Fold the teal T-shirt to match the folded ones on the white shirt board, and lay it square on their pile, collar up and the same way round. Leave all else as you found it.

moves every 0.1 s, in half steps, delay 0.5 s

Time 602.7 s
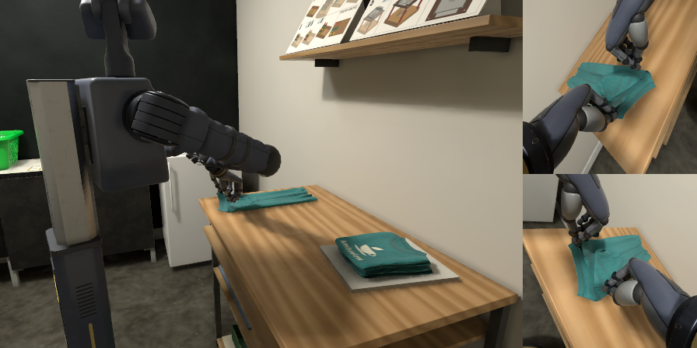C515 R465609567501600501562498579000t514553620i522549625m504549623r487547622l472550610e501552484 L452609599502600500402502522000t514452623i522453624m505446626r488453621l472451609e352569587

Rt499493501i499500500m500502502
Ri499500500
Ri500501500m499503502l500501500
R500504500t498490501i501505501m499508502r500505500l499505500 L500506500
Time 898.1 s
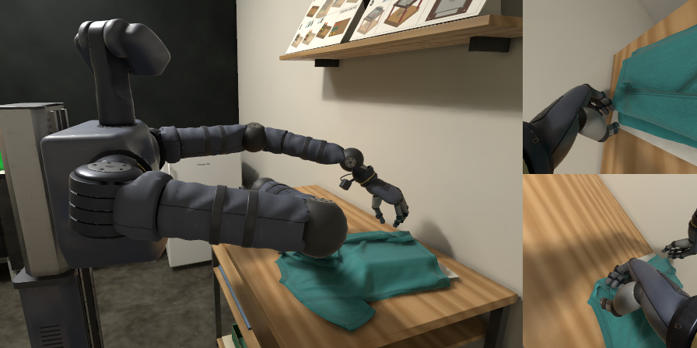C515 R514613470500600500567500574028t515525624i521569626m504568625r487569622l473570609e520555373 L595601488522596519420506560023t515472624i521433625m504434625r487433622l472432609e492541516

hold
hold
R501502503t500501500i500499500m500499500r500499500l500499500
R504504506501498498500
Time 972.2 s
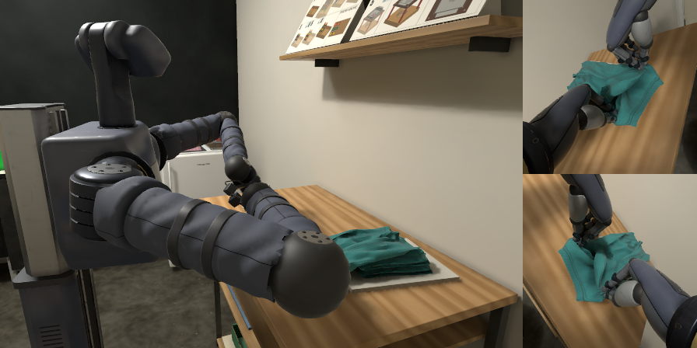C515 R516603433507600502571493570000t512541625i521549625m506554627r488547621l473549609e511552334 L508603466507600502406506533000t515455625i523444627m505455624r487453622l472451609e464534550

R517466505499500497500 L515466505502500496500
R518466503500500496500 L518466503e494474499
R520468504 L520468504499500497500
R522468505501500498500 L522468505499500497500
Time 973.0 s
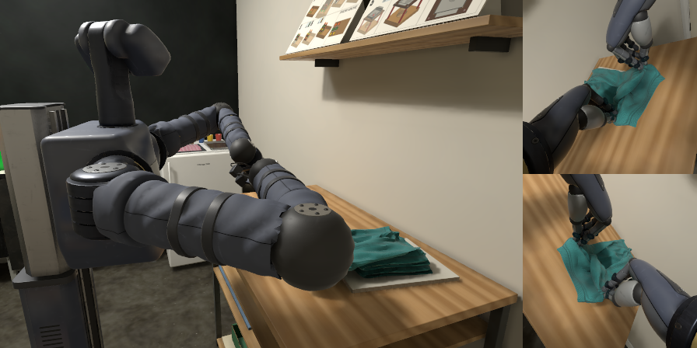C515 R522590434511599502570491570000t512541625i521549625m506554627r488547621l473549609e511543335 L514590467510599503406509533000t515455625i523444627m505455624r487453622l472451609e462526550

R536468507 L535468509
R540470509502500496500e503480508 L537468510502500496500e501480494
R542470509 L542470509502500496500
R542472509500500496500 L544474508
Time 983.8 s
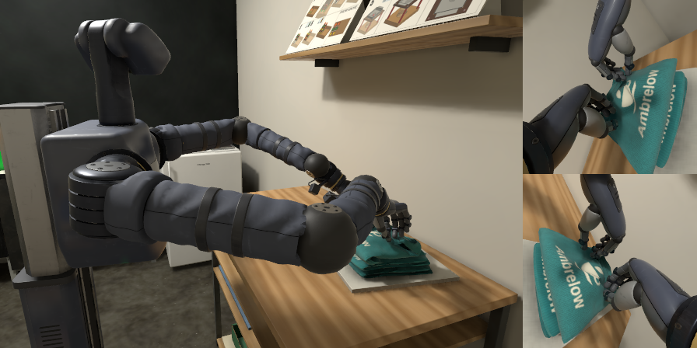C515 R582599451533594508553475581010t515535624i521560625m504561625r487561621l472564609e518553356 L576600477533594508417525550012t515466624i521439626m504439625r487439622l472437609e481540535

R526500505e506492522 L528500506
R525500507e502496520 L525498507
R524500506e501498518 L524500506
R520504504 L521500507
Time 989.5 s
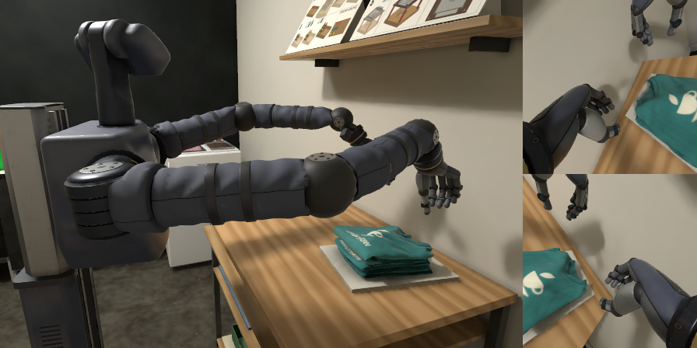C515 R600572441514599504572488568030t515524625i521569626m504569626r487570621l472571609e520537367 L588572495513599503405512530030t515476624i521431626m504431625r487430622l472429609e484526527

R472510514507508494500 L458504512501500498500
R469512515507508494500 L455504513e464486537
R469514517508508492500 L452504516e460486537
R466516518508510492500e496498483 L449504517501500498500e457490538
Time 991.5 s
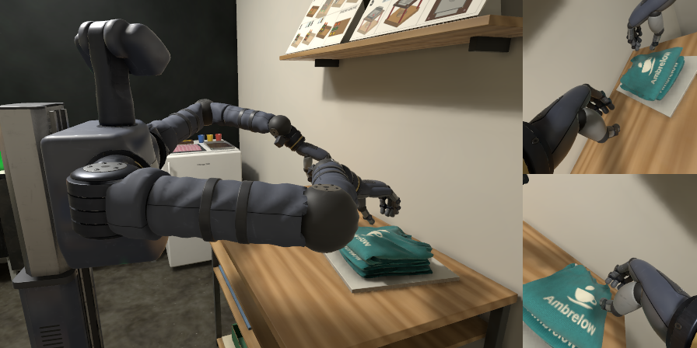C515 R573585457539591517583458537030t515524625i521569626m504569626r487570621l472571609e520547360 L544577509520598505406518530030t515476624i521431626m504431625r487430622l472429609e444525559

hold
Rt515507500i501510501m500505501r500501500
Rt540525492i502535497m500521505r499513502l499505500
Rt550544477i505561482m500550499r497540499l495518498
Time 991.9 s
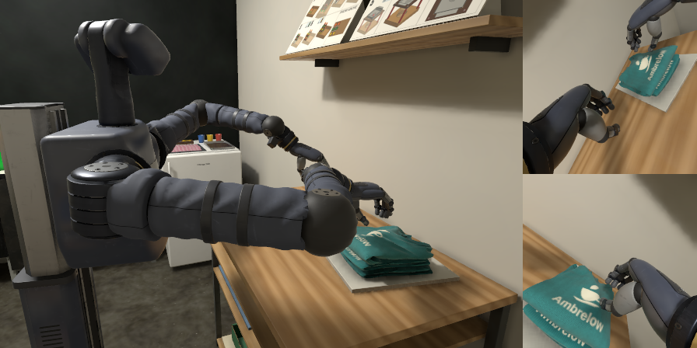C515 R571586458541590517583456535030t515524625i521569626m504569626r487570621l472571609e520548360 L541577510520598505406518530030t515476624i521431626m504431625r487430622l472429609e442525560

Rt536558461i505558474m500566485r497555490l490535489
Rt502559455i503537476m501558474r496559474l490541480
Ri501515486l493532480
Rt488518486i501506493m500514488
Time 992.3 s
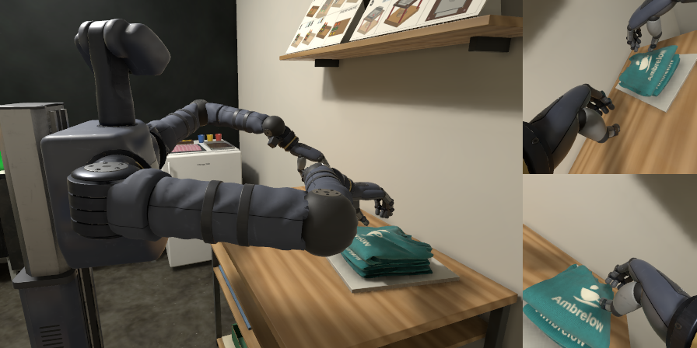C515 R571586458541590517583456535031t523527625i521575626m504572626r487571622l472572609e520548360 L541577510520598505406518530030t515476624i521431626m504431625r487430622l472429609e442525560

Rt493505496m500506495l499506493
R500502500t498501500m500503497
R500514500l500499500
R500528500m500502498l500499501e500510504
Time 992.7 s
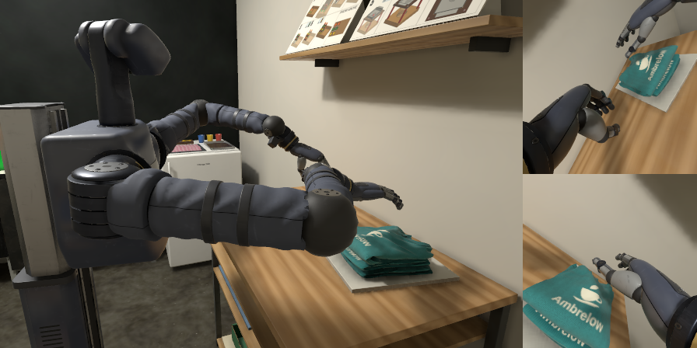C515 R571586458541590517583456535033t567594581i526639601m504644611r483635607l462612596e520548360 L541577510520598505406518530030t515476624i521431626m504431625r487430622l472429609e442525560

R502540501m500503497l500502497e499514502
R504544502t499500500
R502548501m500502497
R501550503m500501499l499503496 L500500500
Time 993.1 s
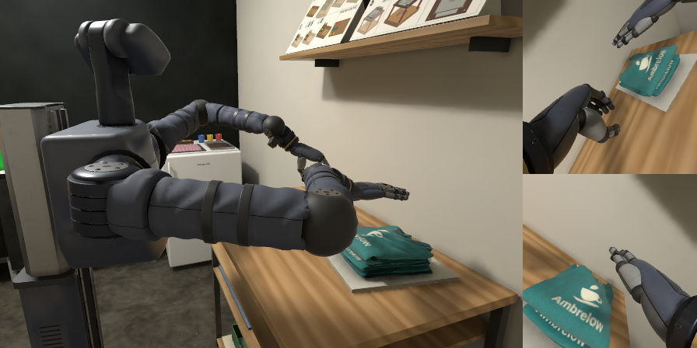C515 R571586458541590517583456535029t556604574i527643597m504653603r482645598l460621588e520549361 L541577510520598505406518530030t515476624i521431626m504431625r487430622l472429609e442525560

R501550503m500499500
R502550501
R502546501m500499501e497524507
R502540501e498516506
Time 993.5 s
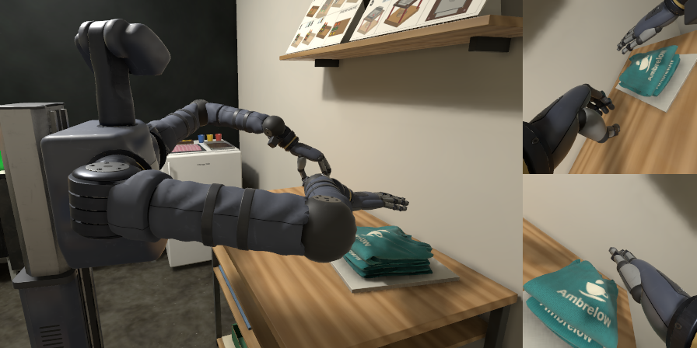C515 R572595458540590517583456535030t555604574i527643597m504654602r482645598l461620589e519553361 L541577510520598505406518530030t515476624i521431626m504431625r487430622l472429609e442525560

R500534500
R498532499
R498530499
R500526500
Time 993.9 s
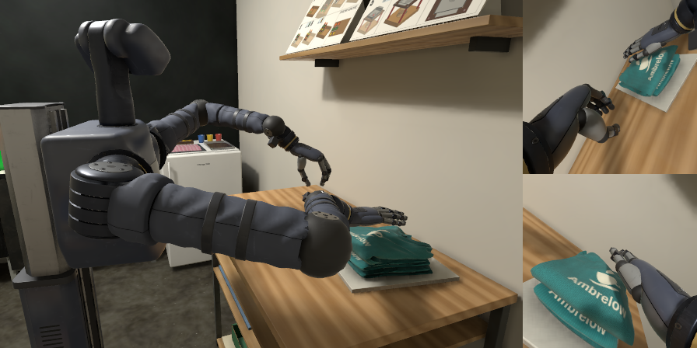C515 R572606459540590517583456535029t555604574i527643597m504653602r482645598l461620588e519560363 L541577510520598505406518530030t515476624i521431626m504431625r487430622l472429609e442525560

R500522500
R500518500
R500512500
R500510500
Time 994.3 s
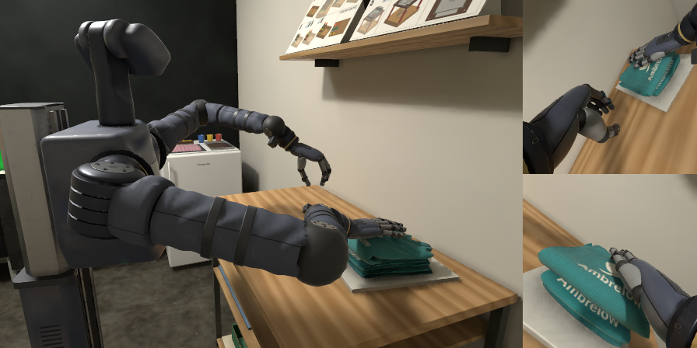C515 R572613459540590517583456535029t555604574i527643597m504654602r482645598l461620588e518563364 L541577510520598505406518530030t515476624i521431626m504431625r487430622l472429609e442525560

R500508500
R500506500
hold
hold
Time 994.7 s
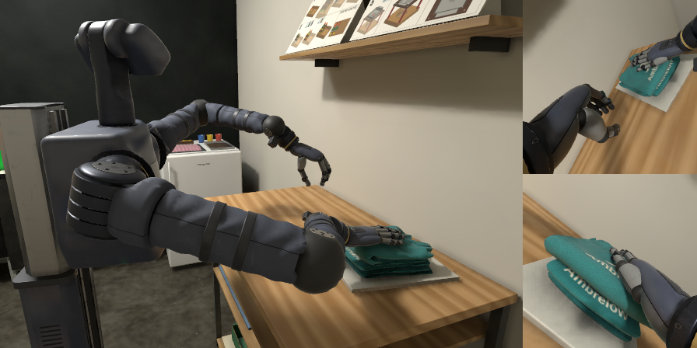C515 R572618459540590517583456535030t555604574i527643597m504654602r482645598l461621588e517566364 L541577510520598505406518530030t515476624i521431626m504431625r487430622l472429609e442525560

hold
hold
hold
R500504500
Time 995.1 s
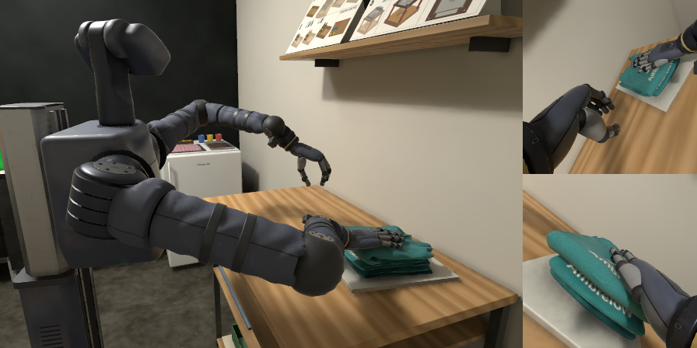C515 R572619459541590517583456535030t555604574i527643596m504654602r482645598l461621588e517567364 L541577510520598505406518530030t515476624i521431626m504431625r487430622l472429609e442525560

R500506500
R498506499
Rl500499501
Ri499500501l500502497
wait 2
R501502498
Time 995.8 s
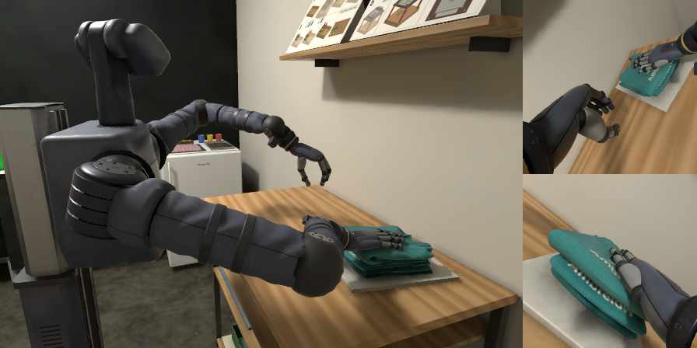C515 R572620459541590517583456535030t555604574i527643596m504654602r482645598l461621588e517567365 L541577510520598505406518530030t515476624i521431626m504431625r487430622l472429609e442525560

R501506498
R500508500
Rl499502497
hold
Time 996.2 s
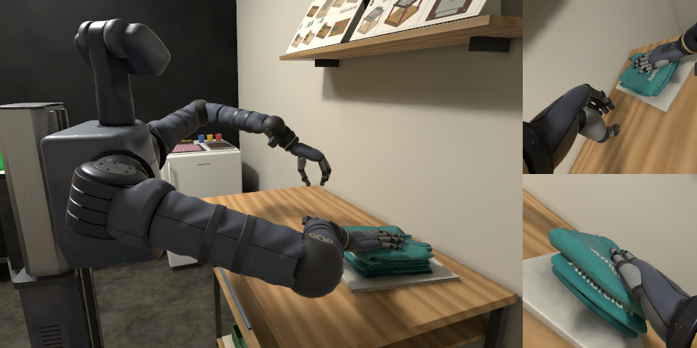C515 R572620459541590517583456535030t555604574i526644597m504654602r482645598l461620588e517568364 L541577510520598505406518530030t515476624i521431626m504431625r487430622l472429609e442525560

hold
hold
R500504500i501499500
R500508500e501496503
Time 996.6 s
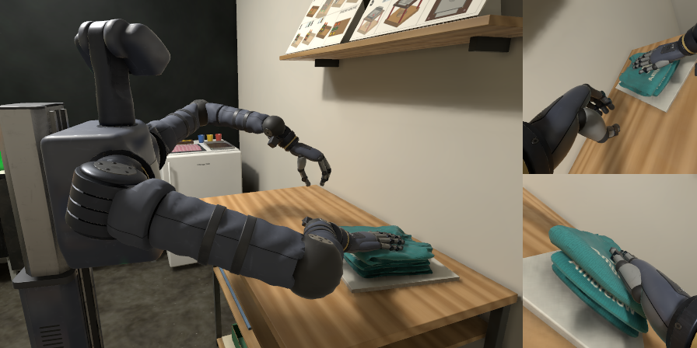C515 R572621459541590517583456535030t555604574i526644597m504654602r482645598l461621588e517568365 L541577510520598505406518530030t515476624i521431626m504431625r487430622l472429609e442525560

Rm500499500
hold
Ri500500501
hold
R500502500m500500501r500500499
R500506500
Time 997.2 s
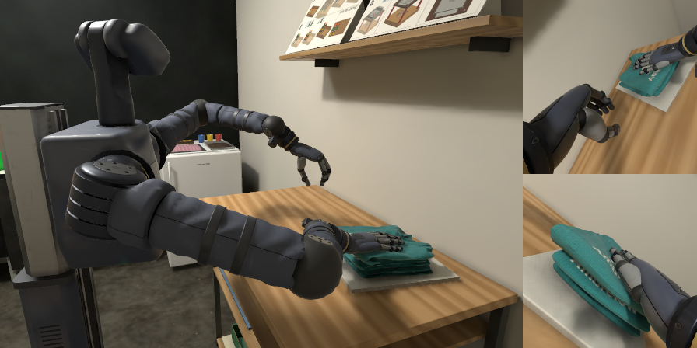C515 R572622459541590517583456535030t555604574i527643596m504654602r482645598l461620588e517568365 L541577510520598505406518530030t515476624i521431626m504431625r487430622l472429609e442525560

R500508500i499499501
R500508500
Rr500500501l499503496
Ri500499502
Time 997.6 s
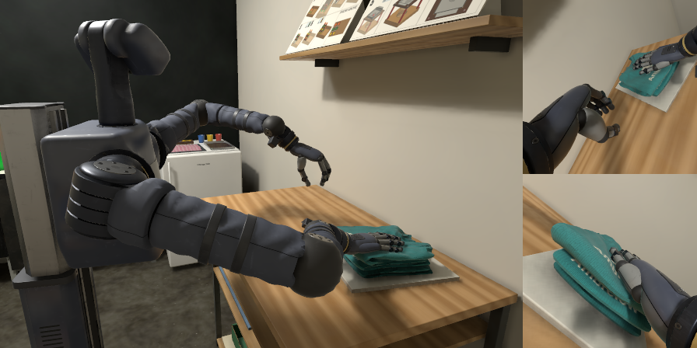C515 R572622459541590517583456535030t555604574i527644596m504653601r482645598l461621588e517568365 L541577510520598505406518530030t515476624i521431626m504431625r487430622l472429609e442525560

Rl499503495
Ri500498502l500500498
R500500500l500500499
R500494500t501500500m500499501l500499500
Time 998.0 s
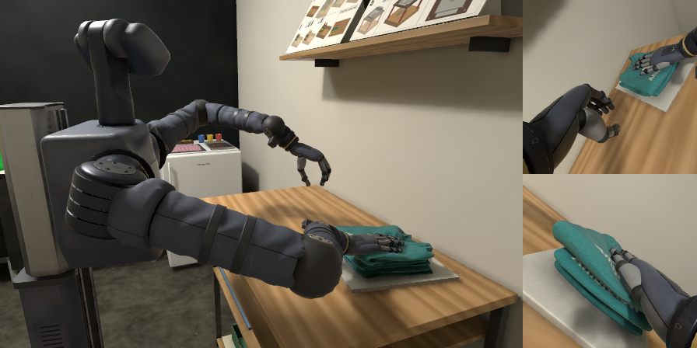C515 R572623459541590517583456535030t555604574i527644596m504654602r482645596l460621588e517568365 L541577510520598505406518530030t515476624i521431626m504431625r487430622l472429609e442525560

R501484498l500503496
R501476498l499504495
R500470500t499500500l499504495
R500466500i500500499m500501499l500502497
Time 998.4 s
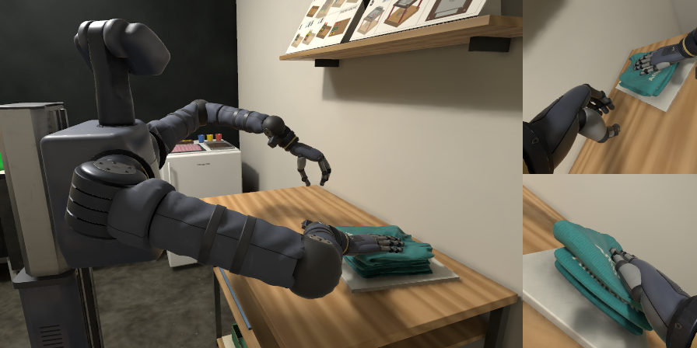C515 R572623459541590517583455535030t555604574i527643597m504654602r482645597l460621588e517568365 L541577510520598505406518530030t515476624i521431626m504431625r487430622l472429609e442525560

R500464500i500501499l500499500
R500464500e506474496
R500460500l499502497
R500458500499498502500
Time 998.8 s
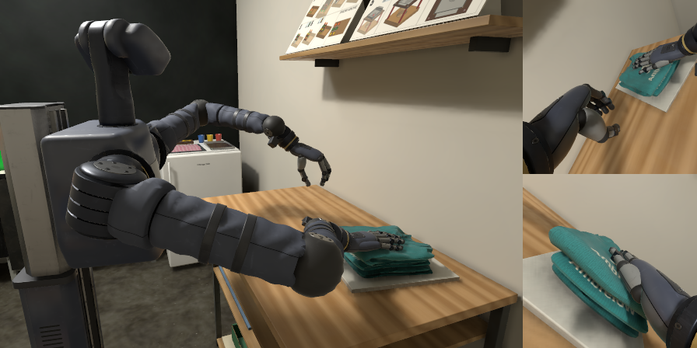C515 R572619459541590517583456535029t556604574i527643598m504653603r482645597l460622587e517566364 L541577510520598505406518530030t515476624i521431626m504431625r487430622l472429609e442525560

R501456498498496504500 L503498499
R500456491498492506500 L506498496499500502500
R500454485497490507500 L510498491
R499454478496490509500e501452472 L517496486498500504500
